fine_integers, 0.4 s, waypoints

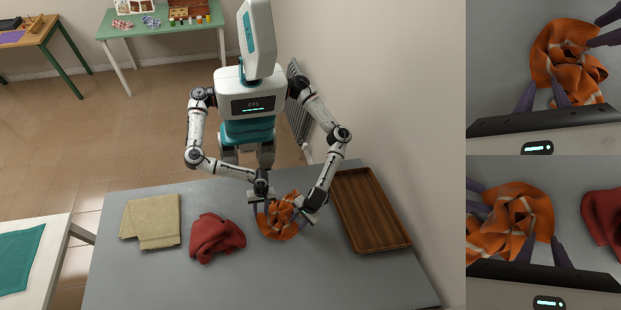R 515 -15 31, 24 0 -97, 0 -100 0, 40. L 593 145 31, 9 -19 -98, -88 -47 0, 40. Base. Camera 917 -160 1143, -58 4 -82, 12 99 -4
51467,-1521,3058,-31162,10,-3849,4002,59282,14517,3087,25859,-15555,2683,4009,0,0,0

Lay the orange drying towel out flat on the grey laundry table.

51562,-1408,1521,-31150,-1,-3866,4002,59213,14405,1500,25869,-15560,2701,4009,-1,1,3
